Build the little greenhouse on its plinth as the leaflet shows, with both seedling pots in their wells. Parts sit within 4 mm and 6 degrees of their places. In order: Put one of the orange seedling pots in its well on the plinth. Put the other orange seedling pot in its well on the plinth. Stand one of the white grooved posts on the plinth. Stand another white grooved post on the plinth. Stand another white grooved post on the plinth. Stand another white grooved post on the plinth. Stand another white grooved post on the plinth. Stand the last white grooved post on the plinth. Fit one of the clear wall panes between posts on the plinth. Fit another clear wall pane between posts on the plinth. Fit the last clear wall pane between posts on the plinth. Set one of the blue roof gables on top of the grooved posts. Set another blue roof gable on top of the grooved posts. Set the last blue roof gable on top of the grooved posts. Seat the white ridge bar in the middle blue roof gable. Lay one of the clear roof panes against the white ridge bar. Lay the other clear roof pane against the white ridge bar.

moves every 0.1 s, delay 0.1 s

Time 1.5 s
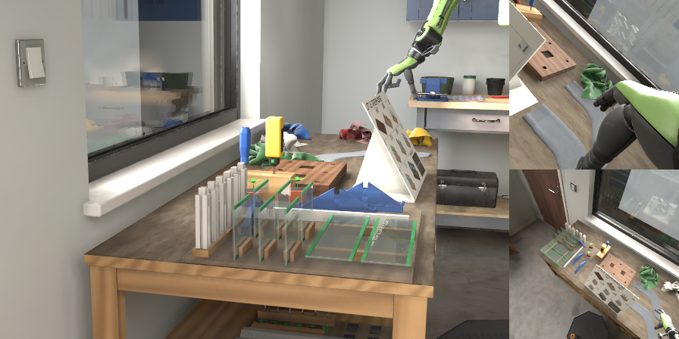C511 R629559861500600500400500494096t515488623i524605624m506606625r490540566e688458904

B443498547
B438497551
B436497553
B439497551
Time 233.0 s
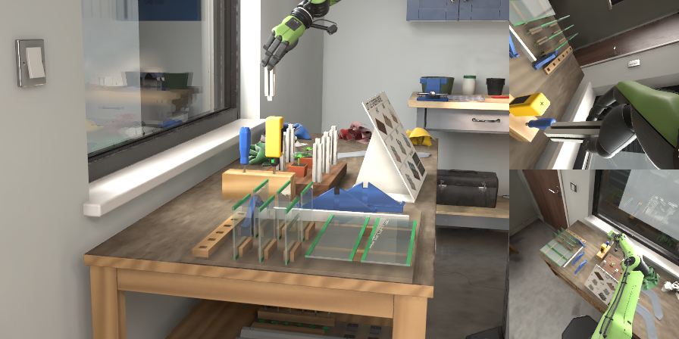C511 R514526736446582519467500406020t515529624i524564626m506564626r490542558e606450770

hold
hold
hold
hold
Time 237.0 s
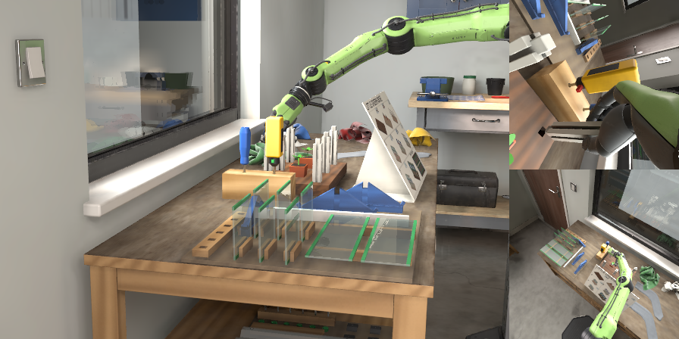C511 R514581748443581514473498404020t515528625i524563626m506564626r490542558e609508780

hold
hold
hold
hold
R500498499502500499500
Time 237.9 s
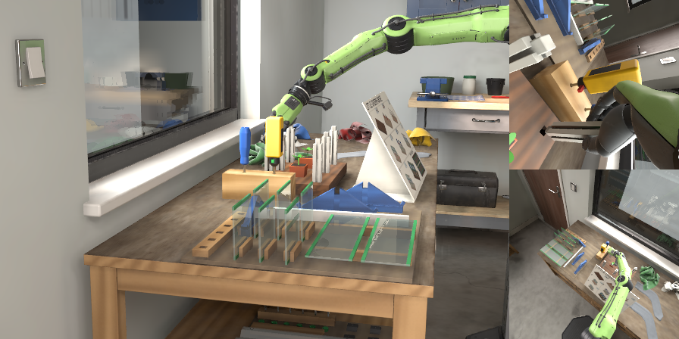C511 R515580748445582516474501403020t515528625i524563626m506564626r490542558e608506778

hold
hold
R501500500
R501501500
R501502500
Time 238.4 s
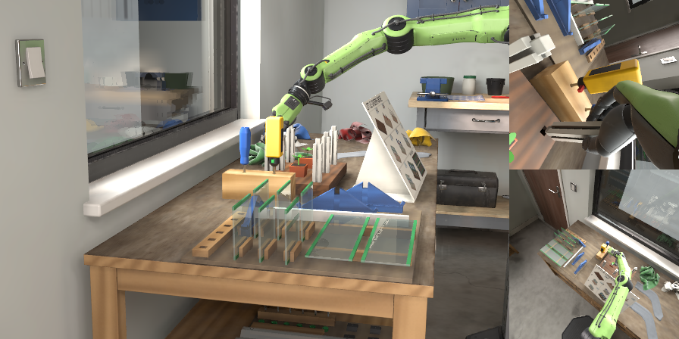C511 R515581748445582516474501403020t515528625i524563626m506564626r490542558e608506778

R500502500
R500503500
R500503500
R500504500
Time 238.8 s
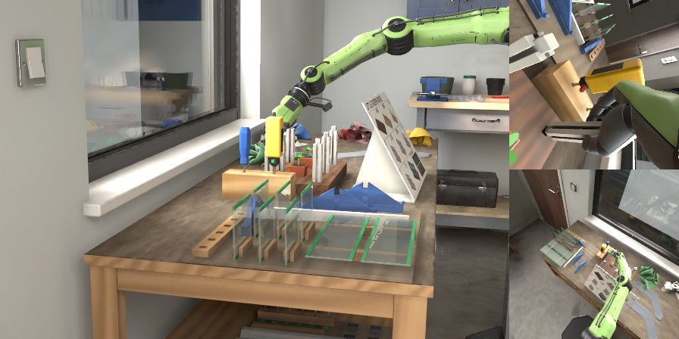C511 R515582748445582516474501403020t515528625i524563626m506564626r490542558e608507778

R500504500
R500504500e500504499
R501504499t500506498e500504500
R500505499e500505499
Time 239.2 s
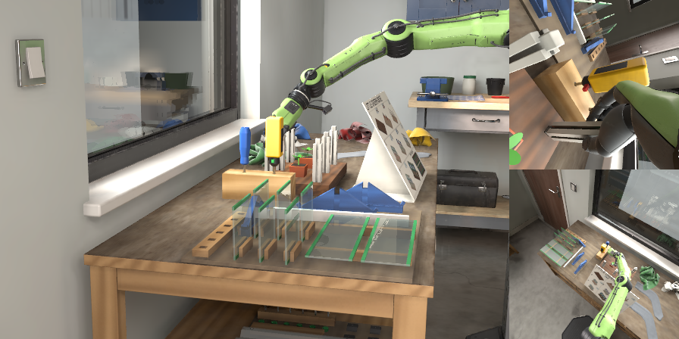C511 R515584748445582516474501403020t515528625i524563626m506564626r490542558e608509778

R500504500
R500504501
R500504500
R501504500
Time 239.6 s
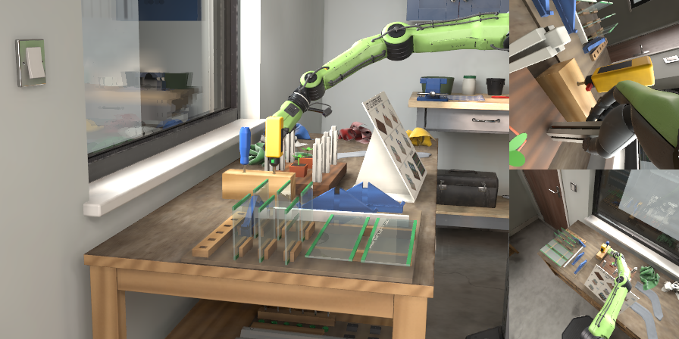C511 R515586748445582516474501403020t515528624i524563626m506564625r490542558e608512778

R501503500
R501502500
hold
R500501500e500502499
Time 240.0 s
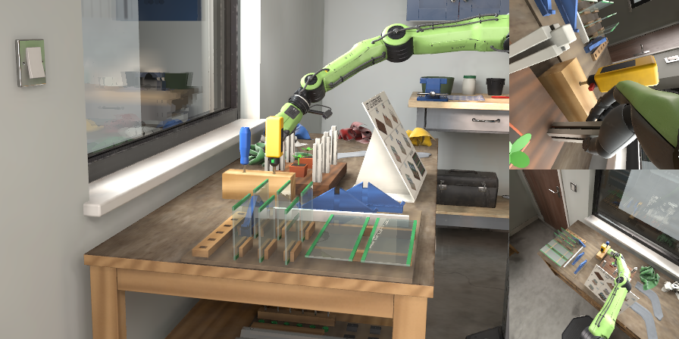C511 R515587748445582516474501403020t515528624i524563626m506564625r490542558e608512778

hold
hold
Rt500508499
Rt500507499i500497499
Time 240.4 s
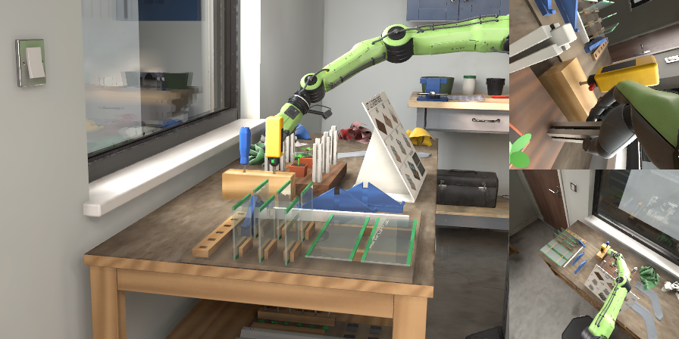C511 R515587748445582516474501403020t515528624i524563626m506564625r490542558e608513778

hold
Rt501505499i500498499m500499499
Rt500501500i500499500m500499500
Rt500499500i500501500m500501500
Rt500497500i500502500m500502500
Rt500496500i499504500m500504500
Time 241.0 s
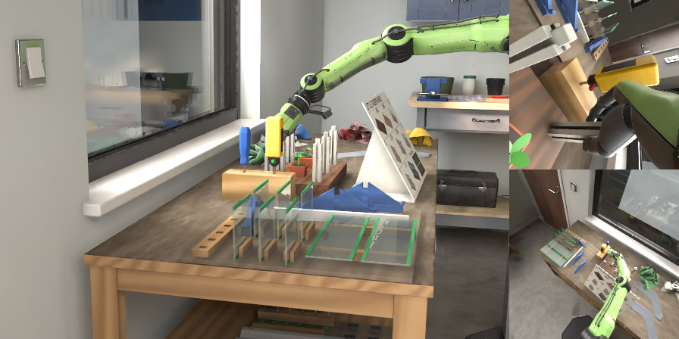C511 R515587748445582516474501403023t514527625i524564626m506565626r490542558e608513778

Rt500496500i499505500m500505500
Rt501496500i500507500m500505500r500499504
Ri500504500r500499505
Rr500499505
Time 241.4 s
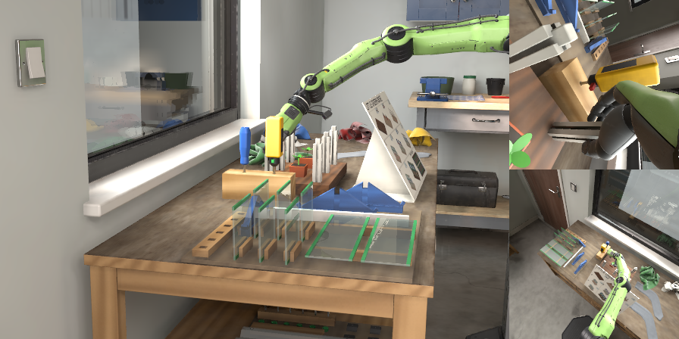C511 R515587748445582516474501403033t515523625i523571626m506570625r490541560e608513778

Rr500499504
hold
Rt500500499r500500502
Rr500500502
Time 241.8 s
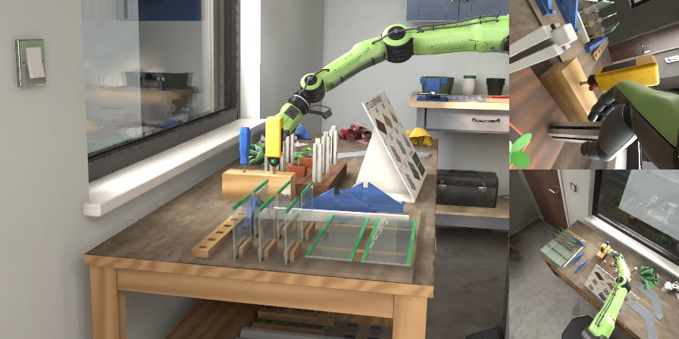C511 R515587748445582516474501403035t515522625i523571626m506571625r490540565e608513778

hold
Rr500500502
hold
R500497500e500496500
R500491500e500490500
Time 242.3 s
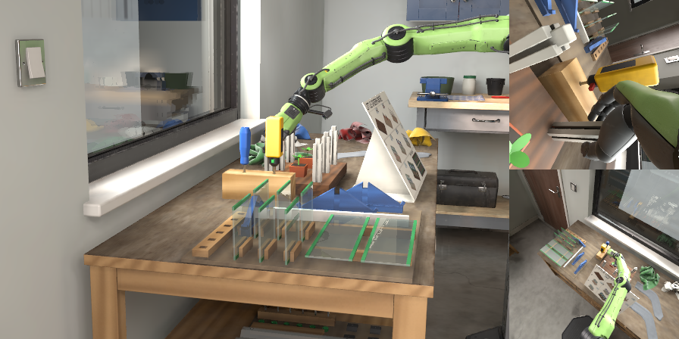C511 R515586748445582516474501403035t515522624i523571626m506571625r490540567e608512778

R500483500e500483500
R501477500r500500499e500478499
R501472500e499475498
R501472500e499475498
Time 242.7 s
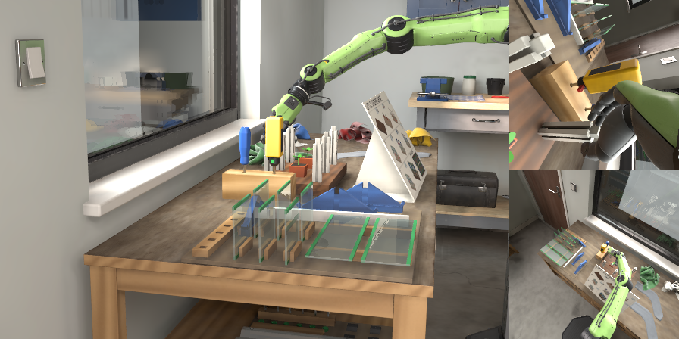C511 R515579748445582516474501403035t515522624i523571626m506571625r490540567e608506778

R501474500e500476498
R502477500e500478500
R502477500e500478500
R502476500e500477499
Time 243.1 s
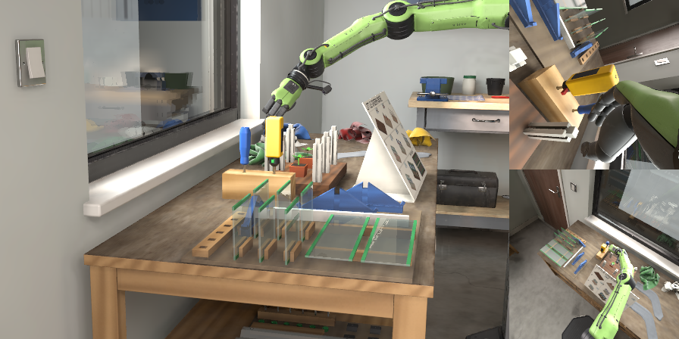C511 R514567748445582515474501403035t515522624i523571626m506571625r490540566e608493778

R502476500e500477499
R502477500e500478500
R502476501e500477500
R502477501e500478500
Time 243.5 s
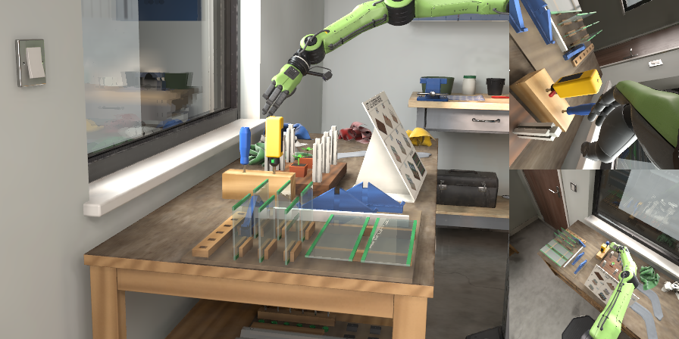C511 R514557748446582515474501403035t515522624i523571626m506571625r490540566e608483778

R502479500e500478501
R502484500e501481502
R501491500e500488502
hold
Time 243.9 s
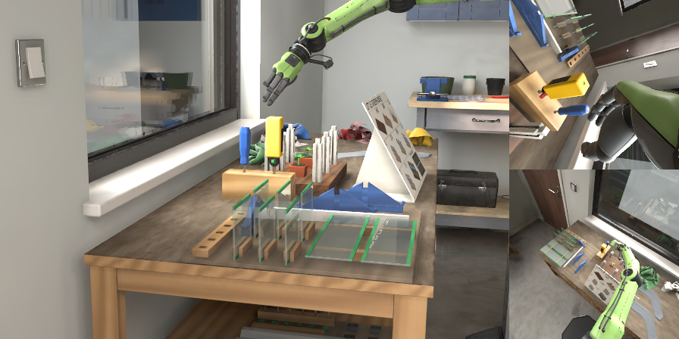C511 R515550748445582516474501403035t515522624i523571626m506571625r490540566e608476778

hold
hold
B506500508
B518500522
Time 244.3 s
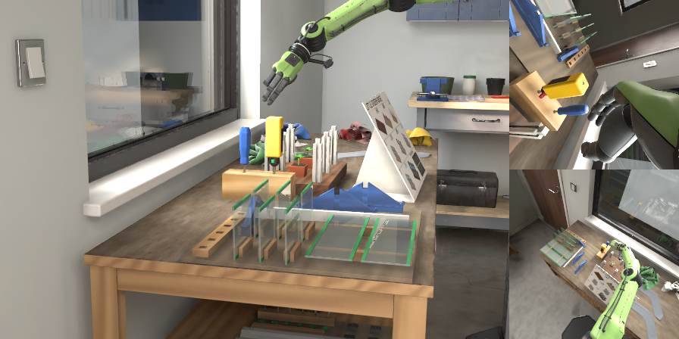C511 R515550746445582515475501403035t515522624i523571626m506571625r490540566e608476777

R500499496 B532501539
R500500491 B543502554
B550503563
R502500495 B555503568
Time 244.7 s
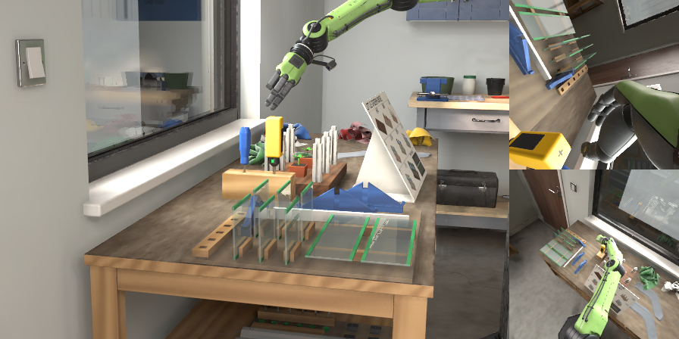C511 R517550696443582507490501401035t515522624i523571626m506571625r490540566e605476740

B555503567
B550503562
R501498502 B543502554
B533501539
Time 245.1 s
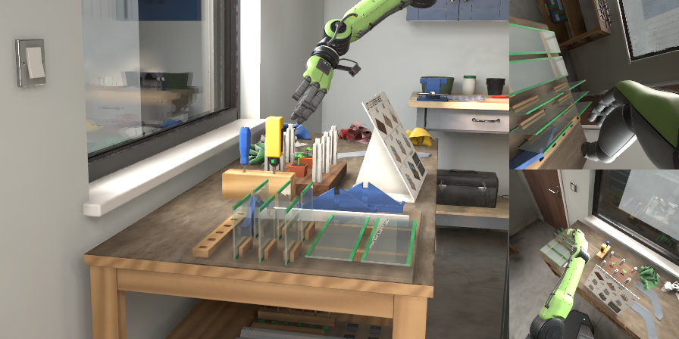C511 R532550634443582497508501400035t515522624i523571626m506571625r490540566e609475695

R499499504 B520501523
R499499506 B508500508
R498498508 B506500497
B512500491
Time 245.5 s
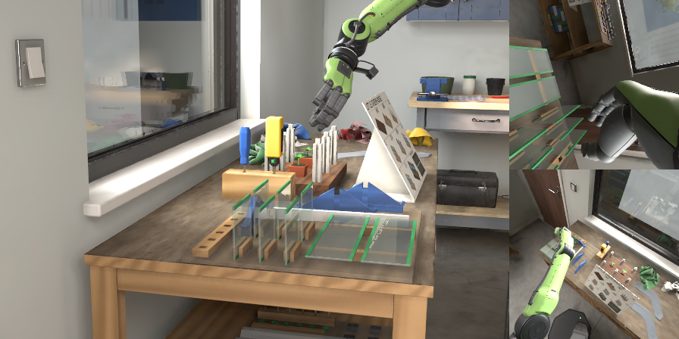C511 R537550621443582494512502401035t515522624i523571626m506571625r490540566e611475684

B521500486
B529500481
B537500476
R500500499 B544499472
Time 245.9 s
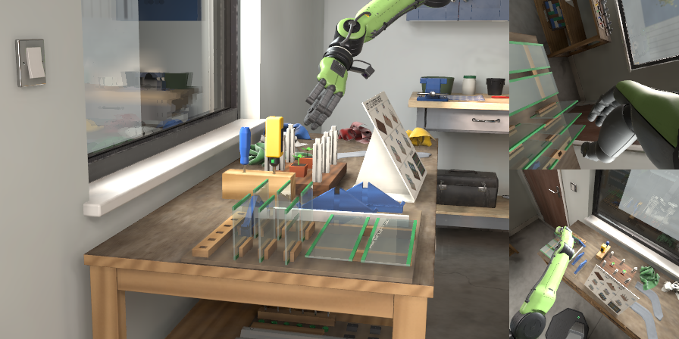C511 R533550620443582497507501400035t515522624i523571626m506571625r490540566e611476679

B550499467
R499501502 B555498464
B560498462
B564498460
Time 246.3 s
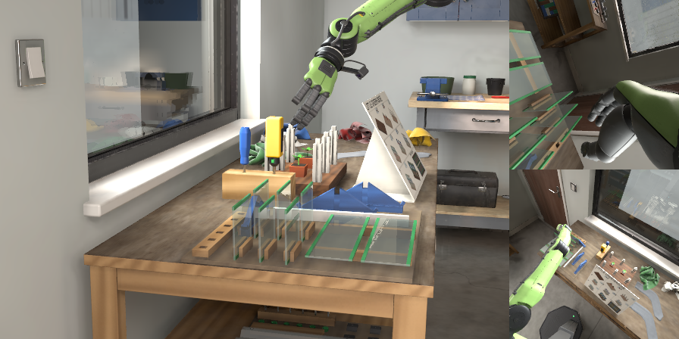C511 R525550620443582503496501400035t515522624i523571626m506571625r490540566e609476669

B568498458
B570497455
B572497454
B572497455
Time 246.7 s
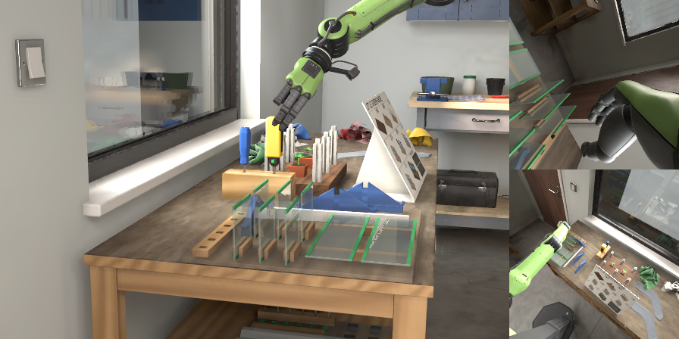C511 R516550618444582510483501401035t515522624i523571626m506571625r490540566e606476656

B572497456
B570497456
B568497458
B565497460
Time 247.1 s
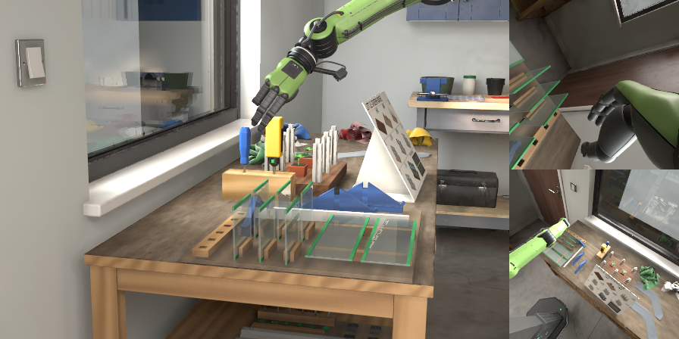C511 R506550617446582518470501404035t515522624i523571626m506571625r490540566e601476644

B561498463
B556498466
B550498469
R501499501 B545498472
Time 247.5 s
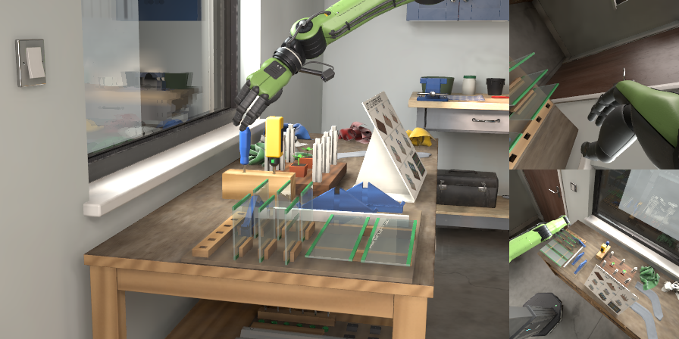C511 R498550618448582524460501408035t515522624i523571626m506571625r490540566e595476634

B538499478
B530499483
R501499499 B522499487
B515499491
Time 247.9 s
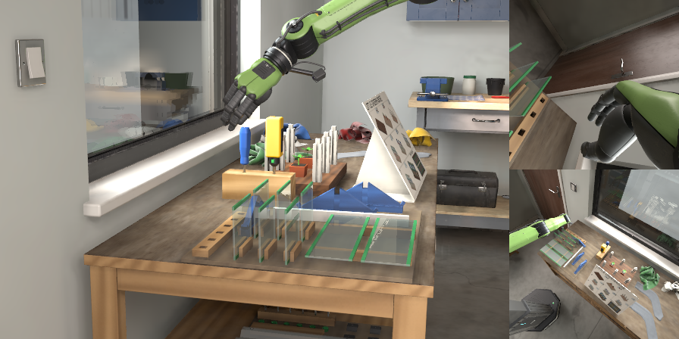C511 R494550618449582526455501411035t515522624i523571626m506571625r490540566e592476629

hold
hold
hold
hold
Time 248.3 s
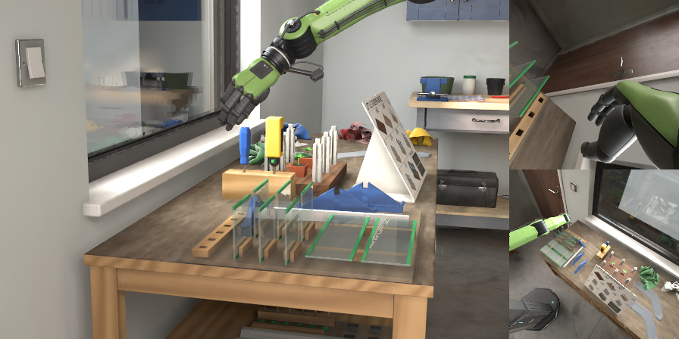C511 R494550618450582527455501411035t515522624i523571626m506571625r490540566e591476628

hold
hold
R502502501497503498500t500506501i500493500m500495500 B500500500
R504503504494507497500t500509501
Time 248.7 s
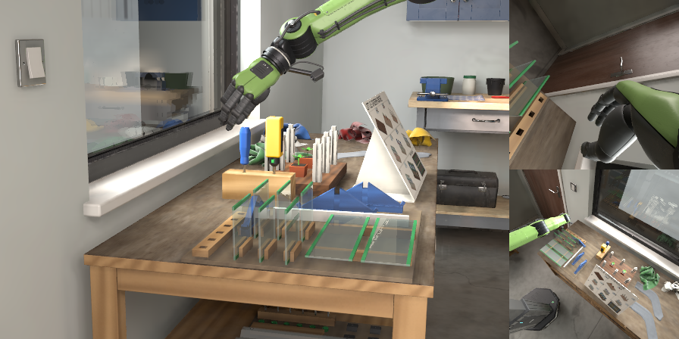C511 R494550618451583526453500412033t515523624i523570626m506570625r490540566e591476628

R505505507492510495500t500504501i500493500m500495500
R505506507490512495500t500505500i500496500m500495500
R505506506489513494500t500504499i500496499m500497499r500500499
R506506506489513494500t500503500i500499500m500497500r499500500
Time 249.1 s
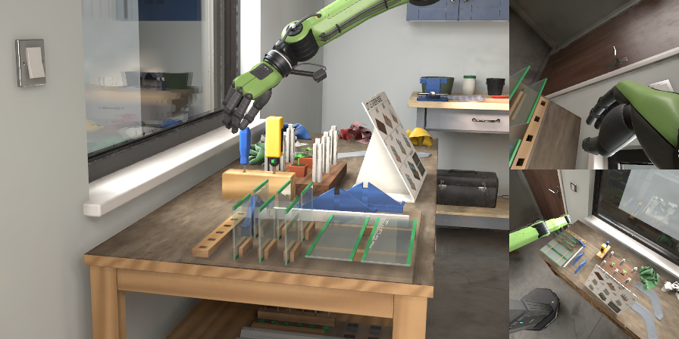C511 R496553620462590521439492421018t515530625i523562626m506564625r490540566e592477629

R506506507489512494500t500501500r499500500
R506506507489512495500i500501500r500500501
R505505506489513495500r501500500
R505505506490513494500
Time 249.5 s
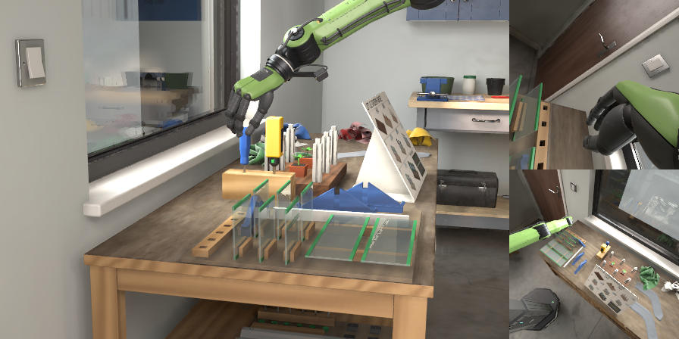C511 R499556623472595512424486436016t515531625i523562626m506562625r490540566e593479631

R506505506490513494500
R505505506489512495500
R505505507489513495500
R505504507490513495500
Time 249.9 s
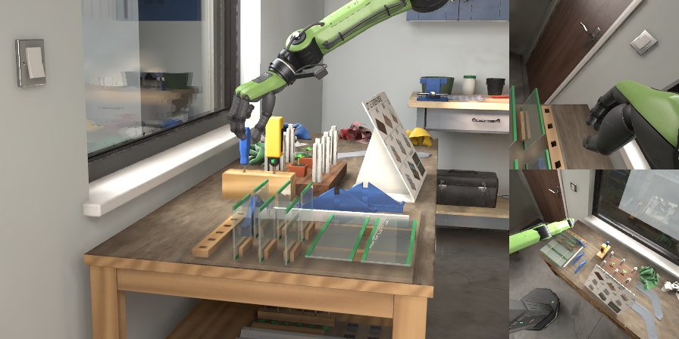C511 R501558625481598502414484452016t515531625i523563625m506562625r490540566e594480632

R505504507490513495500
R505504506489513495500
R504504506489513495500
R504503506490513495500
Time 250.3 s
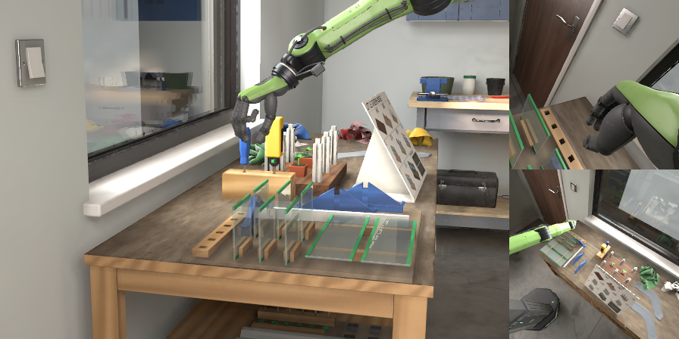C511 R504560627489599488404486475016t515531625i523563625m506562625r490540566e595482634

R504503507490513495500
R504504507490513495500
R504504507489513496500
R503503507489513496500
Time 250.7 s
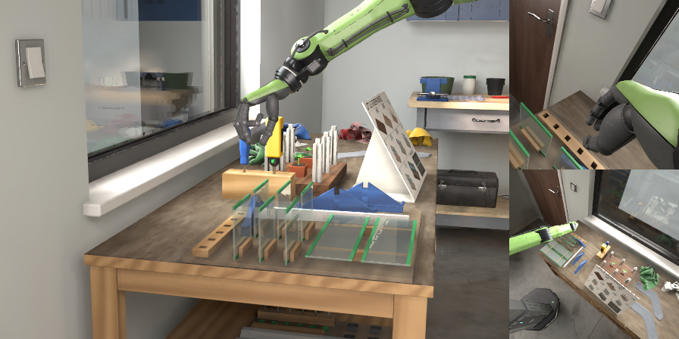C511 R505562630492596474401491496016t515531625i523563625m506562625r490540566e596483635

R503503507490513496500
R504503507490513495500
R504503507490513496500
R503502507491511496500
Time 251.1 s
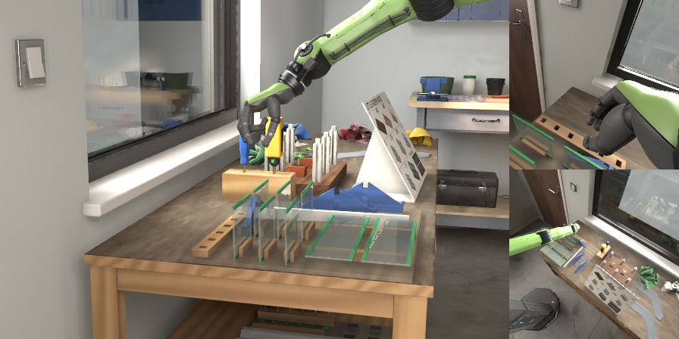C511 R507563633492592461401498516016t515531625i523563625m506562625r490540566e597485637

R502501505494508497500
R501501503496506498500
hold
hold
